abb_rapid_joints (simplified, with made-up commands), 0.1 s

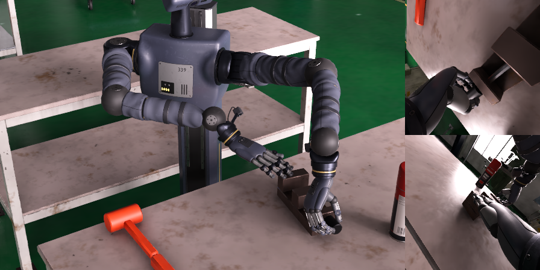R joints 87 -20 -94 75 -113 37 -149, 379 367 39, 0 26 -96, 25 93 26, 31, tips 56 104 74, 27 145 95, 4 154 101, -18 145 97, -40 123 85. L joints -58 122 38 60 113 -59 -66, 575 604 56, -4 60 -80, -59 63 50, 25, tips 14 -29 123, 21 -69 125, 4 -70 125, -13 -62 121, -28 -66 109. Torso joints 600. Camera 1954 729 1064, -83 -29 -48, -32 95 -2
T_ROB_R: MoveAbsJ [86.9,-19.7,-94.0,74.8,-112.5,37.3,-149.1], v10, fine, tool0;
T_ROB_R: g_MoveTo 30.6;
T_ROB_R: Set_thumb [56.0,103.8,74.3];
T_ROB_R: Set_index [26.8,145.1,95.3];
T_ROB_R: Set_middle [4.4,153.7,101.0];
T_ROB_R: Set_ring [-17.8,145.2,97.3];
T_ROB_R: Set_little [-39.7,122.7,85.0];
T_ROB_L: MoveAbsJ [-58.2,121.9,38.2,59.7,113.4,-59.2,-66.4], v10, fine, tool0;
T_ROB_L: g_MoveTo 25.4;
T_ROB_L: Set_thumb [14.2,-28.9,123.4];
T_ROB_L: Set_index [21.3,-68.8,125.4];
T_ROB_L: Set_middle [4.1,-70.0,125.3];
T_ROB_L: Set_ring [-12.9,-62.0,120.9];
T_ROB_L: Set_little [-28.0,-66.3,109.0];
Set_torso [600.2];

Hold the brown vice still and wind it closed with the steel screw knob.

T_ROB_R: MoveAbsJ [86.9,-20.0,-94.0,74.0,-111.2,37.8,-150.2], v40, fine, tool0;
T_ROB_R: g_MoveTo 29.2;
T_ROB_R: Set_thumb [56.0,103.9,74.2];
T_ROB_R: Set_index [26.8,145.3,95.3];
T_ROB_R: Set_middle [4.4,149.7,106.0];
T_ROB_R: Set_ring [-17.8,144.6,97.8];
T_ROB_R: Set_little [-39.8,122.6,84.8];
T_ROB_L: MoveAbsJ [-58.1,113.2,41.8,59.1,129.0,-54.1,-77.9], v400, fine, tool0;
T_ROB_L: g_MoveTo 10.6;
T_ROB_L: Set_thumb [19.1,-59.4,110.9];
T_ROB_L: Set_index [20.3,-48.2,118.4];
T_ROB_L: Set_middle [4.3,-58.5,121.6];
T_ROB_L: Set_ring [-11.9,-62.6,121.0];
T_ROB_L: Set_little [-27.9,-66.2,109.0];
